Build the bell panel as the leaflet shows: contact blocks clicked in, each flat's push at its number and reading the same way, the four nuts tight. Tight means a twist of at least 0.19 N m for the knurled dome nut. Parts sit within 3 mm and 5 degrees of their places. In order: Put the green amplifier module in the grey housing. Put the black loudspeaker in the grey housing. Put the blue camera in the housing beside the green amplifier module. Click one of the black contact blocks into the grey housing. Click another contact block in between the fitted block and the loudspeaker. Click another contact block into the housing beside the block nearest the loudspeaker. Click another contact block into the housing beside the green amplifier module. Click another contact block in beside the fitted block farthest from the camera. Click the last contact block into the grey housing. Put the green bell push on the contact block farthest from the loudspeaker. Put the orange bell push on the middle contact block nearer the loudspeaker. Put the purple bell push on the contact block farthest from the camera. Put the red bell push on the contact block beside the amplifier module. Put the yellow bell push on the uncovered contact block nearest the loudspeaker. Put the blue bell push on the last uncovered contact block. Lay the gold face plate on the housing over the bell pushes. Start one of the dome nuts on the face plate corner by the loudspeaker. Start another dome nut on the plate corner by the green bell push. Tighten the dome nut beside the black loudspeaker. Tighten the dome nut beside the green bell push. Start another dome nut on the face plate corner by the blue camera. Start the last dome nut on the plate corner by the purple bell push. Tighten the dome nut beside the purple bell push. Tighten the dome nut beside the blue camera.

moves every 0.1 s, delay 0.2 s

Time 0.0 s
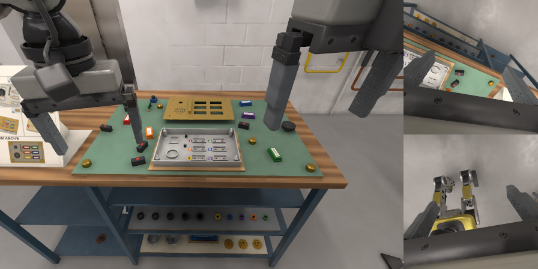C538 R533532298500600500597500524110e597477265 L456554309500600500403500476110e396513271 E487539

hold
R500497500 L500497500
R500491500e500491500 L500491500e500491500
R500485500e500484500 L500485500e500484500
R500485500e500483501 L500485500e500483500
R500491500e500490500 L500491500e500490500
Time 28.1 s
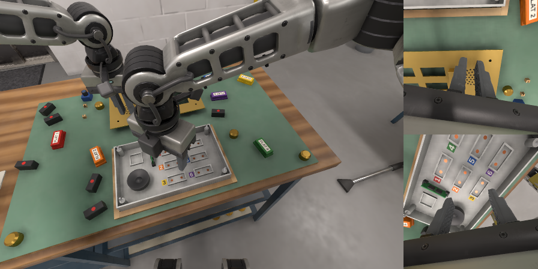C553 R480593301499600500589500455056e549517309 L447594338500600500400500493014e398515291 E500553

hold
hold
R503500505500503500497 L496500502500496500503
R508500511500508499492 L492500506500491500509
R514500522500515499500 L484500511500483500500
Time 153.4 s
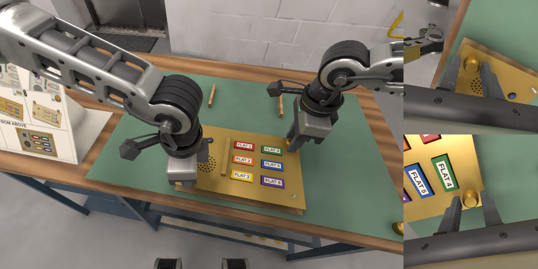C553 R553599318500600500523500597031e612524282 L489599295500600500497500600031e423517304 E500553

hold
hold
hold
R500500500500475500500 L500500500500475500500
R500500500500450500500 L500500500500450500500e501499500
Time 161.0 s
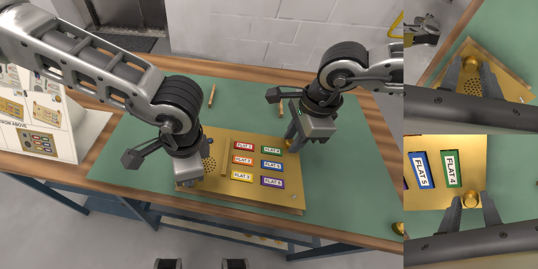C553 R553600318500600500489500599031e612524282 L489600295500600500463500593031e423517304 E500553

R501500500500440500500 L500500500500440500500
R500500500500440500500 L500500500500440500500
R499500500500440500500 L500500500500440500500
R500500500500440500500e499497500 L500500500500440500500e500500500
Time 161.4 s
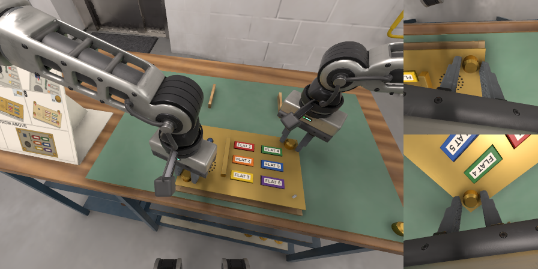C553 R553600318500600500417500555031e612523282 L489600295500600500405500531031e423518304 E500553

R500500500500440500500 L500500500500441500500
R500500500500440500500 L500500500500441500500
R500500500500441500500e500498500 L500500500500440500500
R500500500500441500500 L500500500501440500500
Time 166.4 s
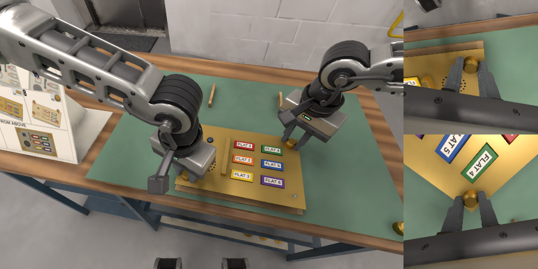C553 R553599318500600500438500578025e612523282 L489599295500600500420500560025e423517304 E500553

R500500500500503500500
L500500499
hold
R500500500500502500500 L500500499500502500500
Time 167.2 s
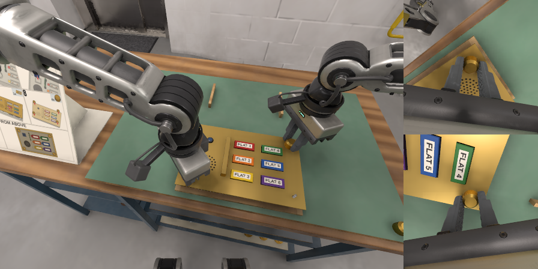C553 R553599318500600500474500597024e612524282 L489599295500600500451500587024e423517304 E500553

R500500500500516500500 L500500499499516500500
L500500499499507500500
hold
L500500499500501500500
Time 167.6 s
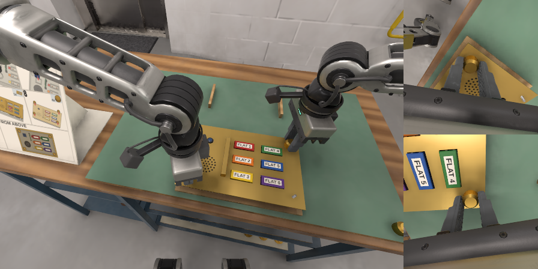C553 R553600318500600500502500600024e612524282 L489600295500600500476500597024e423517304 E500553

hold
R500500500500501500510 L500500499500501500510
R500500500500501500507 L500500499500501500507
hold
hold
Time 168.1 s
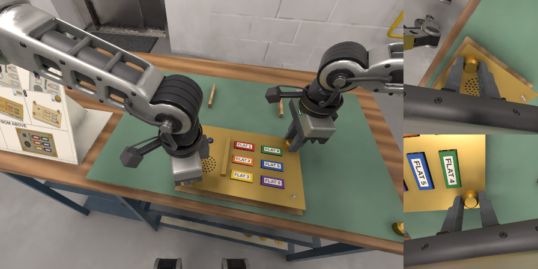C553 R553600318500600500503500600034e612524282 L489600295500600500477500597026e423517304 E500553

R500499500 L500499501
R500492500 L500492501
R500485500 L500484500
R500481500 L500481500
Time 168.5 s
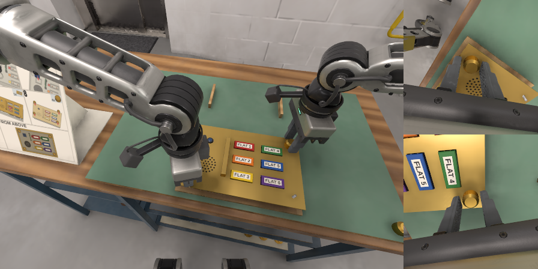C553 R553599317500600500503500600031e612524282 L489599295500600500478500598031e423517304 E500553

R500482500 L500483500
R500489500 L500489500
hold
hold
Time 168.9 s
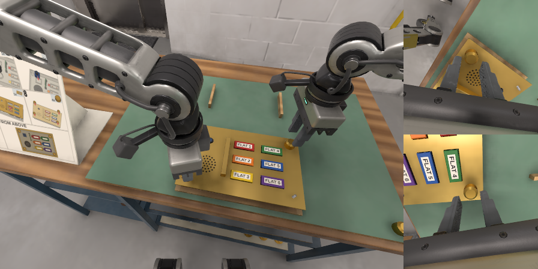C553 R553592318500600500503500600031e613522281 L489592295500600500478500598031e422513303 E500553

hold
hold
hold
L500501501
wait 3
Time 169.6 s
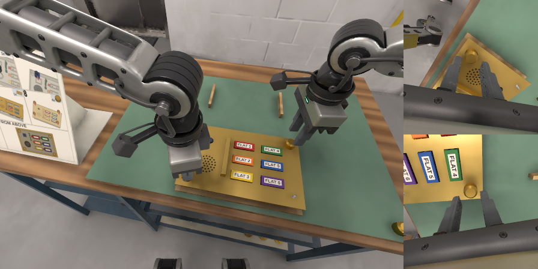C553 R553592318500600500503500600031e613521281 L489592295500600500478500598031e422513303 E500553

B500500496
B500500483
B500500465
L501500499 B500500448
B500500438
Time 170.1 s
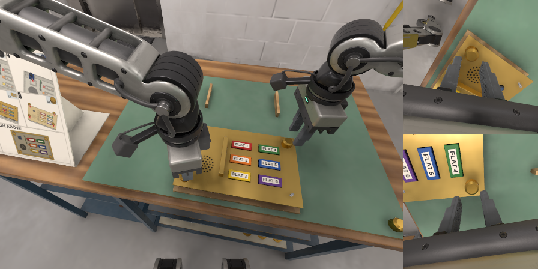C553 R553592318500600500503500600031e612521282 L489592295500600500478500598031e421513302 E500553

R501500499 L501500500 B500500436
B500500440
B500500449
B500500464
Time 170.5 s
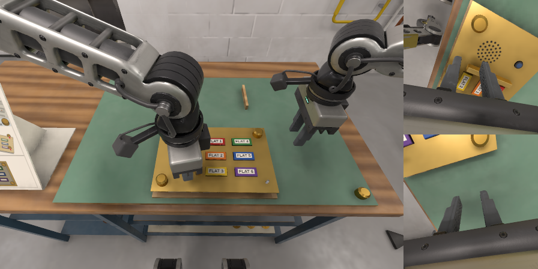C553 R553592317500600500503500600031e612521283 L490592295500600500478500598031e420513301 E500553

R499500501 B500500483
L499500500
hold
R499500500
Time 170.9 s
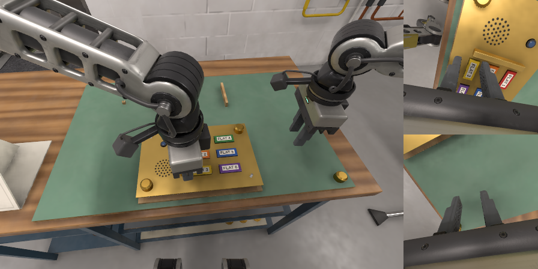C553 R553592318500600500503500600031e613521281 L490592295500600500478500598031e422513303 E500553

hold
hold
R502500499500496500500 L498500503500496500500
R505500497500490500504 L496500506500490500504
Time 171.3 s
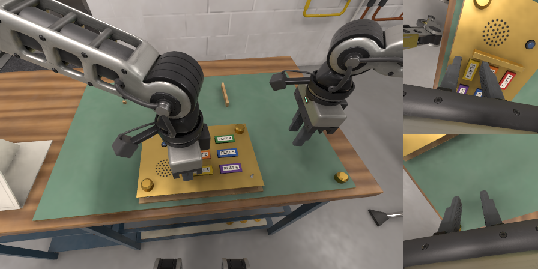C553 R553592318500600500503500600031e613521281 L490592295500600500478500598031e422513303 E500553

R510500493500481500500 L493500512500480500500
R514500490500472500503 L490500518500471500506
R519500488500464500500 L487500523500463500500
R521500487500459500500 L485500526500458500500
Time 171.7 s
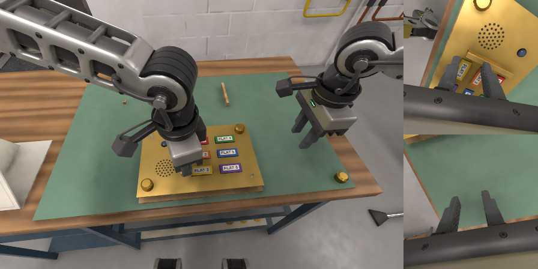C553 R556592316500600500483500599038e615522278 L487592299500600500458500591037e420513302 E500553

R522500485500457500500 L485500527500456500500e489499495
R522500485500457500503 L485500528500456500504e490497495
R523500485500457500500 L485500528500456500500e492499496
R523500486500456500500 L484500528500456500500e491500496
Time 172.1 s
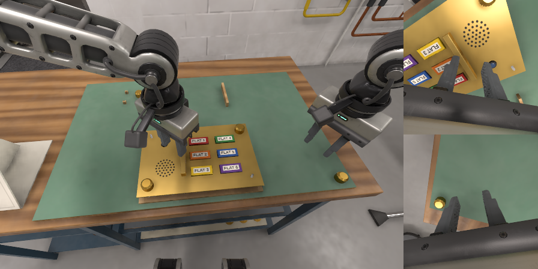C553 R565592310500600500430500572041e621524268 L481592310500600500413500549041e414514300 E500553

R522500486500456500500 L484500527500456500500e494500497
R522500485500457499500 L484500528501456500500
R520502486500460499500 L485500528501456500500
R518504488500464500500 L485500527500456500500
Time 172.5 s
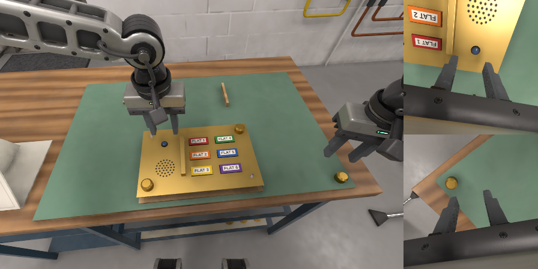C553 R575592304500600500401500516041e626526256 L474592322500600500401500486041e410513298 E500553

R514511491500472500500 L484500527500456500500
R510517494500481500500 L484500528500456500500e500500500
R505517497499490500500 L485500528500456500500e503498501
R502513499 L485500528500456500500
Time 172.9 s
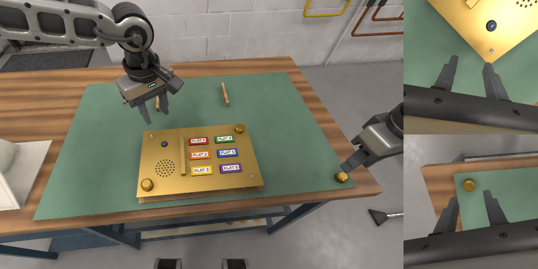C553 R582595299500600500405500470041e628528246 L467592333500600500430500429041e408514298 E500553

R500507500 L485500527500456500500
L485500527500456501500
L485500528501456501500
L484500527501456500500
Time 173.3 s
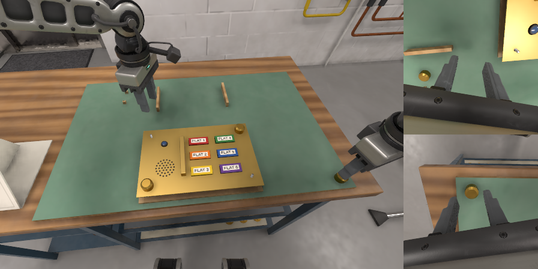C553 R583599299500600500407500464041e628529245 L460592345501600499488499401041e410514298 E500553

L484500527501456500500
L484500528500456500500e512501505
L485500528500456500500e515503507
L485500528501456500500
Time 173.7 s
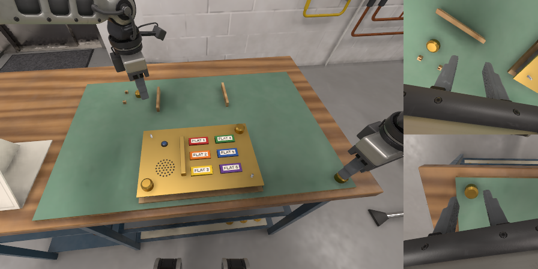C553 R583599299500600500407500464041e628529245 L453592357500600500551500414041e412516300 E500553

L486502525500459501500
L487504523500463501500
L491511517501472500500
L494517512501481500500
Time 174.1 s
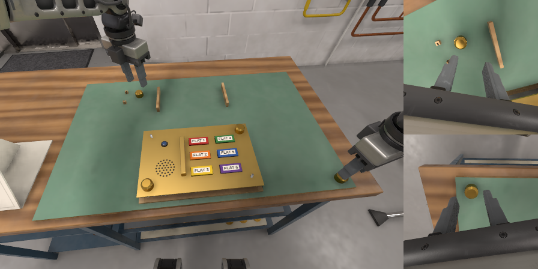C553 R583599299500600500407500464041e628529245 L447592368500600499592500460041e419519303 E500553

L496517506500490500500
L499513502
L500506501
hold
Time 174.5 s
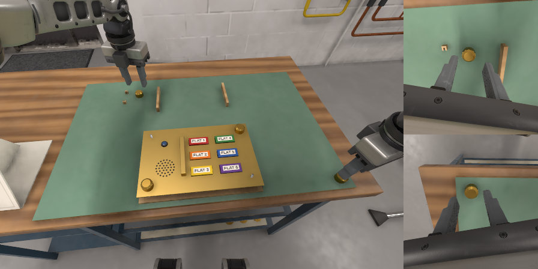C553 R583599299500600500407500464041e628529245 L444598372500600499599500485041e424525305 E500553

L500500500
hold
R500501500 L499500500
R499505501 L498504499
R498510501 L497510499
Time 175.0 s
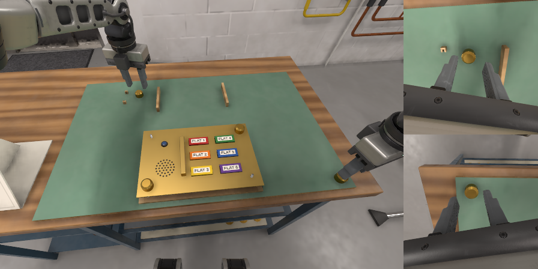C553 R583599299500600500407500464041e628529245 L444600372500600500599500484041e425526305 E500553

R499514501 L498515499
R500516501 L499516500
R500514500 L500514500
R500510500 L500511500
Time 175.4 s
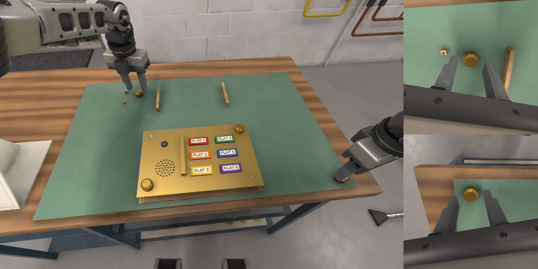C553 R582604299500600500407500464041e628529247 L443604372500600500599500484041e424528305 E500553

R500506500
L501502500
R500500500
R500500500501500500460 L500500500500500500460
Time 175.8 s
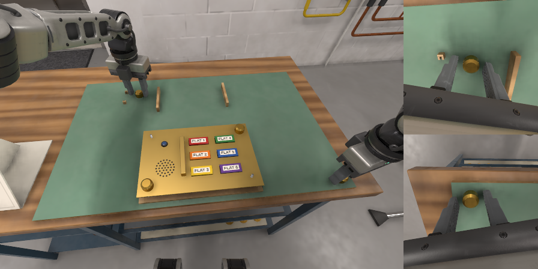C553 R582608299500600500407500464041e628529249 L443608372500600499599500484041e425531305 E500553

hold
hold
hold
hold
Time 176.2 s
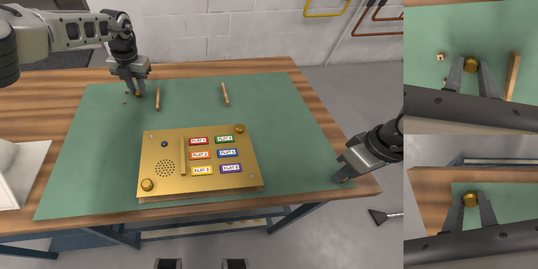C553 R582608299500600500407500464024e628529248 L443608372500600499599500484024e425531305 E500553

hold
R500493500 L500493500
R500484500 L500484499
R499471500500497500500 L501471497501497500500
R497464499499494500500 L503463492500493500500
R492468499500485500500 L507467482500484500500
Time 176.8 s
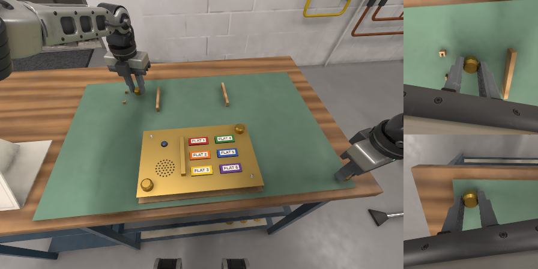C553 R582603299500600500407500464024e628529247 L443603371500600500599500484024e424529305 E500553

R488479499500475500500 L512479472500475500500e480468489
R483490500500466500500 L516491461499465500500
R479496500500459500500 L519497453499458500500
R478499499500455500500 L520500449499454500500
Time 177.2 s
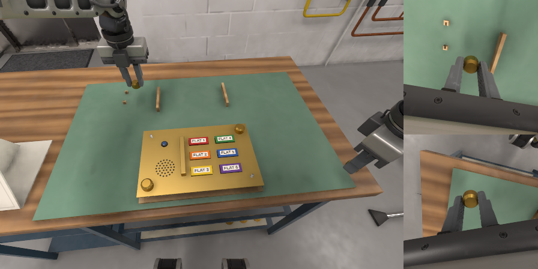C553 R578592299500600500420500440024e628528246 L447592363500600501599500513024e417516302 E500553

R478500499500454500500e495491521 L521500448500454500500e493487494
R477500499500454500500 L521500448500454500500e497476490
R478500499500455500500 L520500450500455499500
R478501498500455500500 L517502456499460499500e500488495
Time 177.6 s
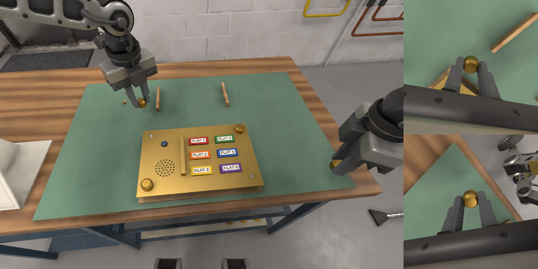C553 R569591299500600500474500403024e626526255 L457591341499600500571500571024e410506297 E500553

R477500499500454500500 L514505465499468500500e494505499
R477499500500454500500 L509508478499479500500e496509502
R477500499500454501500 L506509488500488500500e500507503
R478500499500454501500 L503506494e501503502
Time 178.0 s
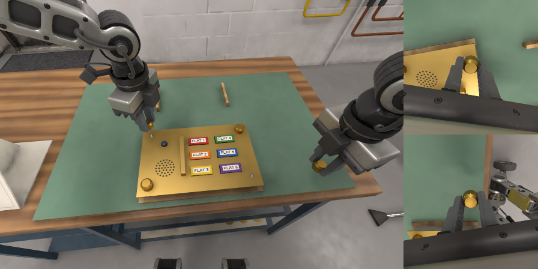C553 R559591298500600500540500408024e623523265 L464593324500600500525500597024e410501294 E500553

R478500499500454500500
R477499499500454500500
R477500499500455500500 L500500501
R478500499500455500500
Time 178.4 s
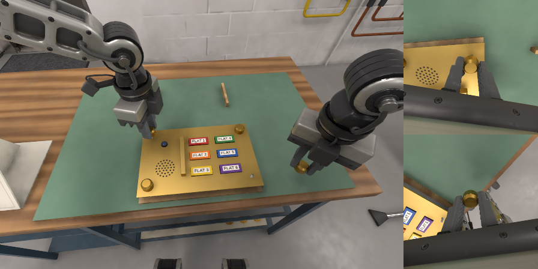C553 R549592297500600500589500454024e617521274 L465595322500600500519500598024e410503295 E500553

R478500499500454501500e481494521
R477500499500454501500
R478499499500454500500
R478499499500455500500
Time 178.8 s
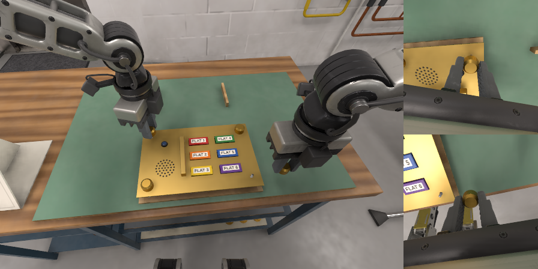C553 R540591297500600500598500520024e610520284 L465595322500600500519500598024e410503295 E500553

R478500499500456500500
R481503499500462500500e481498516
R485505499501469500500e486499512
R491507500501480501500e490502507
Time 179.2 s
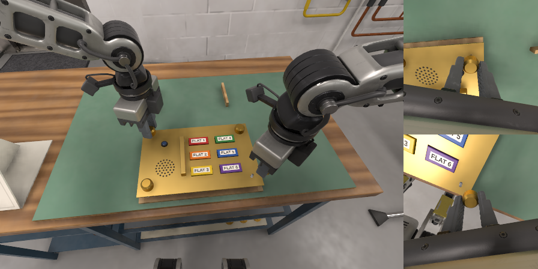C553 R530591296500600500565500576024e601519292 L465595322500600500519500598024e410503295 E500553

R496509499500490500500
R498506500500496500500
R499502500
hold
